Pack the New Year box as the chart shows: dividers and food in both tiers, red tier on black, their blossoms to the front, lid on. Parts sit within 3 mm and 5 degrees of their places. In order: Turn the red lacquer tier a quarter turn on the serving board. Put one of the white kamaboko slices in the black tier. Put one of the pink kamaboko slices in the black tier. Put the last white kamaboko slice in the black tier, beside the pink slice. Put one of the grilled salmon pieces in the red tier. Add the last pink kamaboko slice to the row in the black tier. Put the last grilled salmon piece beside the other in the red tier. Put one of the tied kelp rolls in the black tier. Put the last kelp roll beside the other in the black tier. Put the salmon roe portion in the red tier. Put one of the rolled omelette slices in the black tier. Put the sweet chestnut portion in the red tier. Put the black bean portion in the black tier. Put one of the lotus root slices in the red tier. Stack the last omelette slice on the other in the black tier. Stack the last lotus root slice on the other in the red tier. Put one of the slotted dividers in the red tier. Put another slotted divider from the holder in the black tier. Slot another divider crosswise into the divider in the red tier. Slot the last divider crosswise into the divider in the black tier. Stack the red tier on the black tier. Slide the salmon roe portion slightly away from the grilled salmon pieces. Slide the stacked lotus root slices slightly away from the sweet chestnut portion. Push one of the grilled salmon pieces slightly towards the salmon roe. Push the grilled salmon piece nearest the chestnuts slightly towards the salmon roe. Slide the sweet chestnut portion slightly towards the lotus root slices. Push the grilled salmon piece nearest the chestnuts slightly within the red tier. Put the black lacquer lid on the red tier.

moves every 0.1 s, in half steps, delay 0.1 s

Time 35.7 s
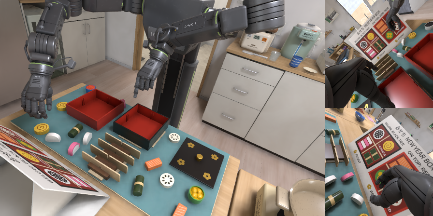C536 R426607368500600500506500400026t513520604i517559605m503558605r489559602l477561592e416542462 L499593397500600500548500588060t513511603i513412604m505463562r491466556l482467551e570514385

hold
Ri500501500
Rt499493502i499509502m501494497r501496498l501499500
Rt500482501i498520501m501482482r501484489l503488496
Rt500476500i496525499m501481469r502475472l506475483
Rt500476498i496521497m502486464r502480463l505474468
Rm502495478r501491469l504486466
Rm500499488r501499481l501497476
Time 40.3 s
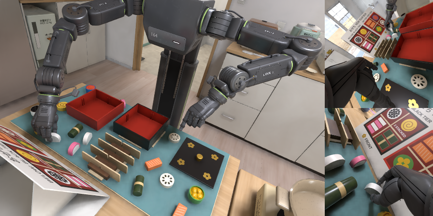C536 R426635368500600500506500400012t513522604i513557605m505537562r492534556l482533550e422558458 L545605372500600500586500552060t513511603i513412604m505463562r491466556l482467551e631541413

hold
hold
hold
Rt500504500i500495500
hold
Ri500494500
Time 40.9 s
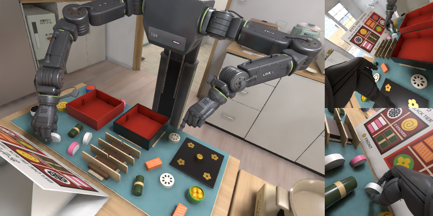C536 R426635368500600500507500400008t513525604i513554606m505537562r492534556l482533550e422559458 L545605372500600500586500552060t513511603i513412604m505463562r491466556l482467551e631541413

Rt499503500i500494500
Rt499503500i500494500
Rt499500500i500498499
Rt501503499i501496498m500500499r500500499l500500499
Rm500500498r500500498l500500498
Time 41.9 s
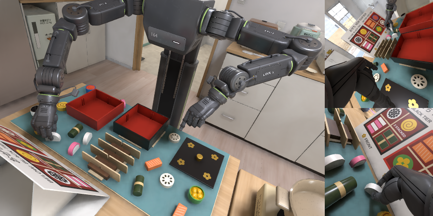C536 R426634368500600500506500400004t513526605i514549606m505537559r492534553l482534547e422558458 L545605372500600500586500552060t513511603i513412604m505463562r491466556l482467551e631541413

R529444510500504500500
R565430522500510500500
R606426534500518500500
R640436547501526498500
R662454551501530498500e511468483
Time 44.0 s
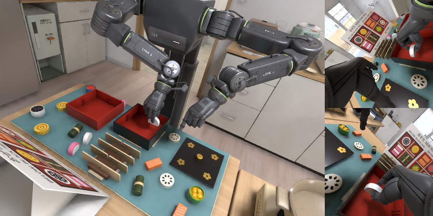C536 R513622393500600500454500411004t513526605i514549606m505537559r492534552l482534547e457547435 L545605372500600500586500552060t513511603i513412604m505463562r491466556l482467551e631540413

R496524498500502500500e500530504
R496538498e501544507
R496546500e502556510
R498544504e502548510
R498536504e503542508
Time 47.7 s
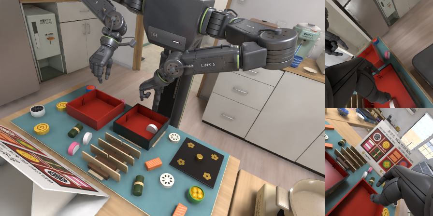C536 R454593410500600500464500407012t513522605i513556606m505537562r492534555l482533550e410518477 L501612411511599494586488450035t513493605i513428606m505463562r491466555l482467550e580535382

R332542552500492500500e432576661 L371570621496590495500
R342562550500492500500e453586646 L379568614495584497500
R373562543 L404552592494568499500
R408550532501496503500 L432538568496548500500
R449528517 L462520539497528501500
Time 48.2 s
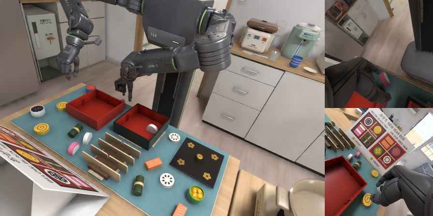C536 R424603419501600500470500405012t513522605i513556606m505537562r492534555l482533550e400532505 L478625432510598485547482414035t513493605i513428606m505463562r491466555l482467550e543546386

hold
L497502505
hold
hold
hold
hold
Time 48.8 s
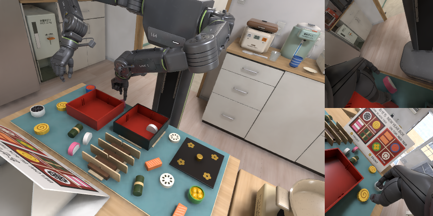C536 R421605420500600500470500405012t513522605i513556606m505537562r492534555l482533550e400533506 L476626434508598484543482411035t513493605i513428606m505463562r491466555l482467550e539548387

R504498500 L505500498
hold
R504498500
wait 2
L504514500
L504530500501500503500
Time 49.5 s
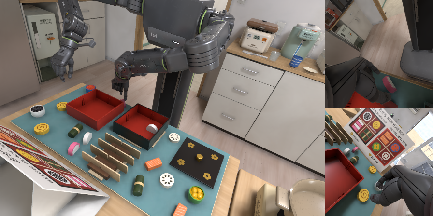C536 R421605419500600500470500405012t513522605i513556606m505537562r492534555l482533550e400533506 L476626433508598484543482411035t513493605i513428606m505463562r491466555l482467550e540548387

L504546500
L504550500
L504542500
L504528502
L502514501
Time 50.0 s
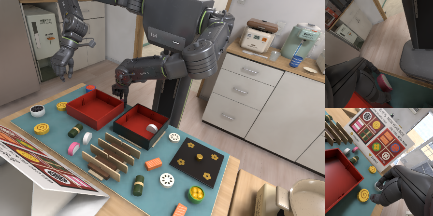C536 R422605419500600500470500405012t513522605i513556606m505537562r492534555l482533550e400533506 L477635433507599485543483411035t513493605i513428606m505463562r491466555l482467550e540554388

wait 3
Lt500498500i500502500
Lt500496500i500504500
hold
Lt500496500i500504500
Lt500496500i500505500
hold
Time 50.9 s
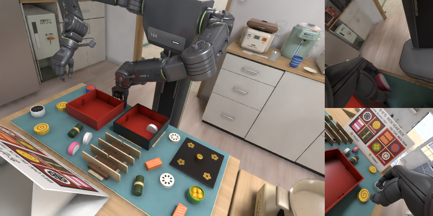C536 R421605419500600500470500405012t513522605i513556606m505537562r492534555l482533550e400533506 L476636433507599485543483411028t513489605i513433606m505463562r491466555l482467550e540555388

Lt499500500i500501500
Lt500497499i500503499m500500499r500500499l501500499
Lm500500497r500500498l501499498
L502496501t500496499i500504499r500500497
L502492501t500496500i500504500
L502480501m500500498l500500499e498486499
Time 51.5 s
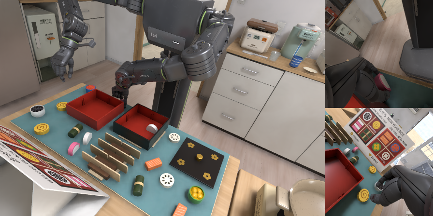C536 R421605419500600500470500405012t513522605i513556606m505537562r492534555l482533550e400533506 L476636433507599485543483411027t513489604i513434605m505463560r491466553l482467548e540555388

Re499506502 L505466498e505474494
L517438488500494500500r500499499e524452483
L532416472500486500500e549436473
L563406442500470500500
L592414417500456500500
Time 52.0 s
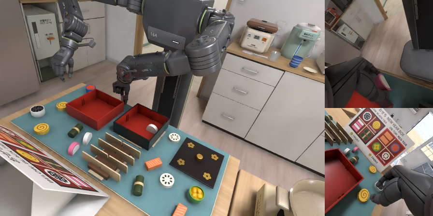C536 R421605419500600500470500405012t513522605i513556606m505537562r492534555l482533550e400533506 L479625431508599485547483413027t513488605i513435605m505463558r492465552l482467547e546545385

L617440393500444500500
L629468384503438499500e681464489
L630504382503436499500t500496500i500504500e673484505
R502498501 L622528387501440498500
L600540409501452498500
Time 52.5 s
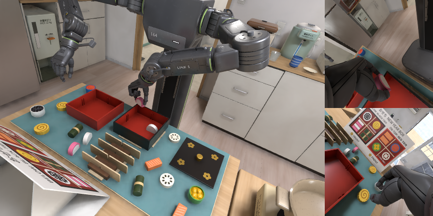C536 R422605419500600500470500405012t513522605i513556606m505537562r492534555l482533550e400533506 L502617409512599489576484437026t513488605i512435605m505463558r492465552l482467547e581538382

L574538434499464497500
L544528462
L522514482498490499500
hold
hold
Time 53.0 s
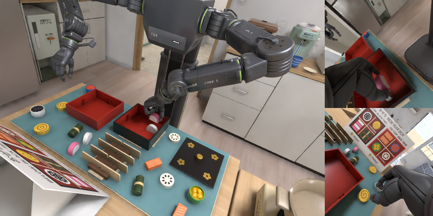C536 R422605419500600500470500405012t513522605i513556606m505537562r492534555l482533550e400533506 L514623398514599492587484454026t513488605i512435606m505463558r492465552l482467547e592540385

L502500501
hold
L500506500
L499518502
L499530502
L498542504
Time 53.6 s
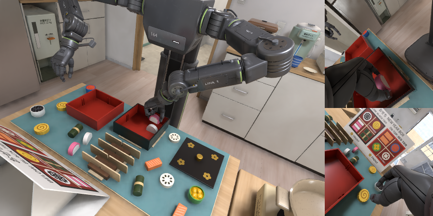C536 R422605419500600500470500405012t513522605i513556606m505537562r492534555l482533550e400533506 L514625398515599492587483454026t513488605i512435606m505463558r492465552l482467547e591541385

L499544502
L501540503
L502530501498500499500
L501520503
hold
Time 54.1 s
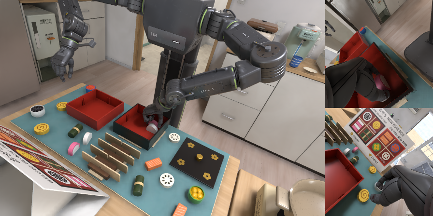C536 R422605419500600500470500405012t513522605i513556606m505537562r492534555l482533550e400533506 L514633398515599492587483454026t513488605i512435606m505463558r492465552l482467547e588545384

L501504503
hold
L502500501
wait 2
Lt499497500
Lt500499500i500501500
Lt500501500i500499500
Lt500502500i500498500
Lt500502500i500498500
Lt500503500i500497500
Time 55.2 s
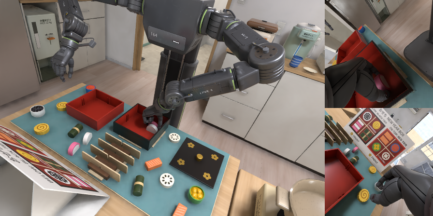C536 R422605419500600500470500405012t513522605i513556606m505537562r492534555l482533550e400533506 L514634398515598492587483454029t513489605i512433606m505463558r492465552l482467547e588546384

Lt500504500i500495500m500500501r500500501
Lt500503500i500496500m500500502r500500502l500500501
Lt500501500m500500503
Lm500500503r500500502l500501502
Ll500500501
L498496504496500491500l500500501
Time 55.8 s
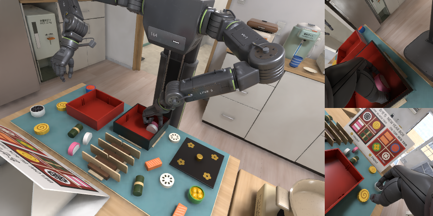C536 R422605419500600500470500405012t513522605i513556606m505537562r492534555l482533550e400533506 L514634398515598492587483454033t513492605i512429606m505463561r492466554l482467549e588546384

L498492504491500482500r500501501l501500501e462480490
L498490504488500476500i500501500
L499490502486500475500
L503492499489500478500m500500501
L505494498490500484500
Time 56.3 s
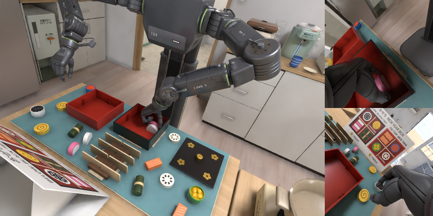C536 R422605419500600500470500405012t513522605i513556606m505537562r492534555l482533550e400533506 L514632398528595485584469456033t513492605i512430606m505463562r492466555l482467550e580542382

L507496499
L507498499e500504500
Le506508501
hold
hold
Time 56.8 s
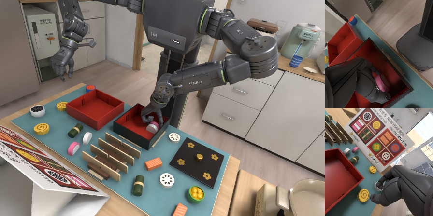C536 R422605419500600500470500405012t513522605i513556606m505537562r492534555l482533550e400533506 L515632397533593482582463457033t513492605i512430606m505463563r492466555l482467550e580542382

hold
Rt500499500i500502500 L499496502t500502500i500498500
R503498499498498499500t500493500i500507500 L498492504
R514498487t500487500i500512500 L498482504
R525498468495496497500t500486500i500514500 L501468503
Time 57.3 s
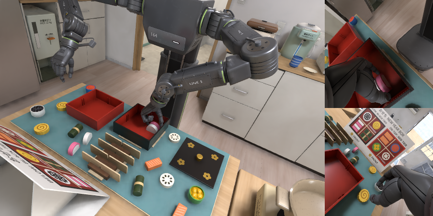C536 R422605419500600500470500404021t513517605i513563606m505537562r492534555l482533550e400533506 L514631398533593482582463457035t512494605i512428606m505463563r492466555l482467550e580542382

R549500435490492493500 L505444496500498500500
R569502405485488490500 L510422485502492501500
R588516379481484488500e523522379 L526404453504480506500
R599530366480482486500e534534367 L546396418505464512500
R605554360480482486500e547556363 L569396378506450519500
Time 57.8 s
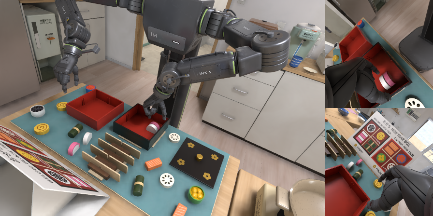C536 R435607400507599491478493403035t513507605i513572606m505537562r492534555l482533550e403536487 L517616392532594486587466464035t513494605i512428606m505463563r492466555l482467550e590535384

R604572362479482485500e558580372 L583404354506438523500
R595584375480484486500e564588387 L591426338505432525500
R579586397482488486500 L593450334503430526500
R553570431487492491500 L596476333501428525500
R531552462 L596492333496428525500
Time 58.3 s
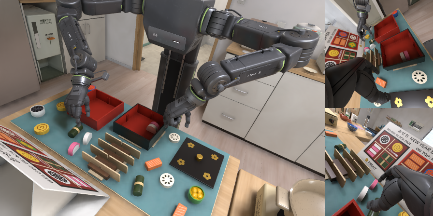C536 R453622375518597482487484402035t513507605i513572606m505537562r492534555l482533550e415551465 L534602360517599501598483506035t512494605i512428606m505463563r492466555l482467550e612534394

R513528484 L595506340493430523500e523516516
L589516348491432522500e507516504
R500504500498500499500 L574520376491446518500e496512498
L555518409492460512500
L531512448493476505500
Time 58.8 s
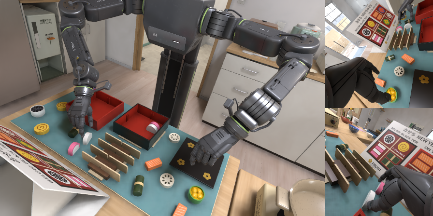C536 R455626373519596480488482402035t513507605i513572606m505537562r492534555l482533550e417555464 L550604332501600502588498547035t512494605i512428606m505463563r492466555l482467550e614537396

hold
hold
hold
hold
L501498503
hold
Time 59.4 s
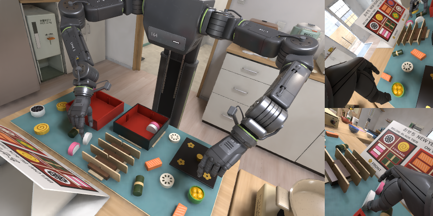C536 R455626373519596480488482402035t513507605i513572606m505537562r492534555l482533550e417555464 L552605329500600500586500552035t512494605i512428606m505463563r492466555l482467550e614538396

R498498504
hold
R496498503
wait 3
R500514504
R502530505
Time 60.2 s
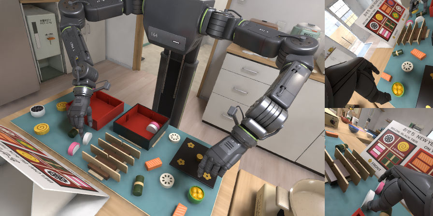C536 R454626373519596480488482402035t513507605i513572606m505537562r492534555l482533550e417555464 L552605329500600500586500551035t512494605i512428606m505463563r492466555l482467550e614538396

R502544505
R500550504
R498540504
R499528502
R501514503500500500500
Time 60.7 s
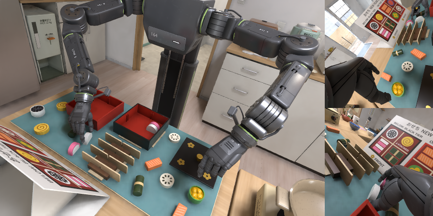C536 R454635373519596480488482402035t513507605i513572606m505537562r492534555l482533550e419562464 L552605329500600500586500551035t512494605i512428606m505463563r492466555l482467550e614538396

hold
hold
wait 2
Rt500505500i500498500
hold
Rt500505500
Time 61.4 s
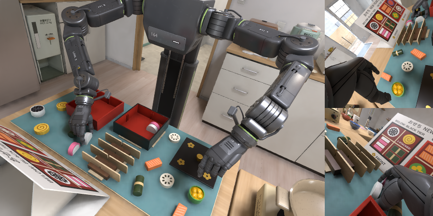C536 R454636373519596481488483402033t513509605i513572606m505537562r492534555l482533550e419562464 L552605329500600500586500551035t512494605i512428606m505463563r492466555l482467550e614538396

Rt500504500i500498500
Rt500504500i500497500
hold
Rt500499500
Rt500503499
R499496502i500498499m500500498r500500498l500500498
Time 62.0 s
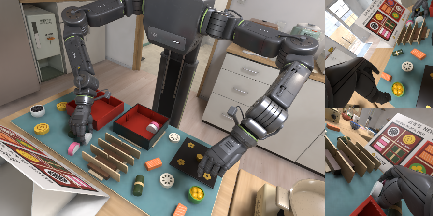C536 R455636373519596481488483402028t513513605i513569606m505537562r492534555l482533550e419562464 L552605329500600500586500551035t512494605i512428606m505463563r492466555l482467550e614538396

R499494502i500497499m500500497
R499488502t500503500r500500497
R499480502i500496500m500500498l500501499
R501462503t500504500l500501499
R501440503e487450495
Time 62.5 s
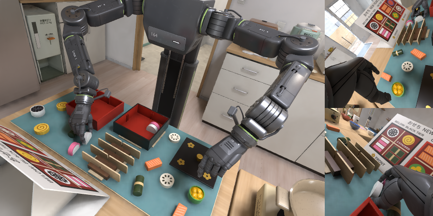C536 R454634373519596480488483402026t513514604i512568605m505537559r492534552l482533548e418561464 L552605329500600500586500551035t512494605i512428606m505463563r492466555l482467550e614538396

R510424507500494500500e484436496
R524414514500484500500
R559422530500466500500
R599436548502444501500
R632458563502426501500
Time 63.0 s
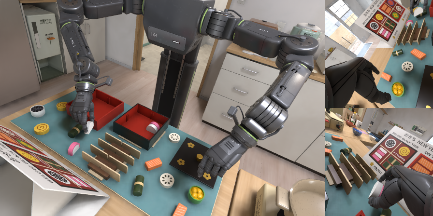C536 R460619375520596482498482402025t513514604i512568605m505537559r492534552l482534547e415547463 L552605329500600500586500551035t512494605i512428606m505463563r492466555l482467550e614538396

R654478572503414499500 L499498502
R663494576501408498500
R666506580501406498500
R664520579501406498500
R660532579502408501500e638450404
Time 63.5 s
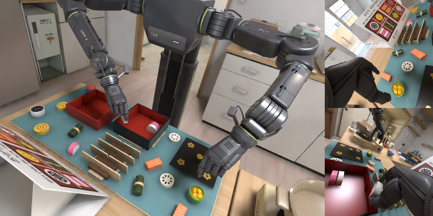C536 R492616389526596497554482418025t513515604i512568605m505537559r492534552l482534547e428532450 L552605328500600500586500551035t512494605i512428606m505463563r492466555l482467550e614538396

R640538569502418501500
R609534555502436501500
R570524538503458499500e566510466
R536512523e532508485
hold
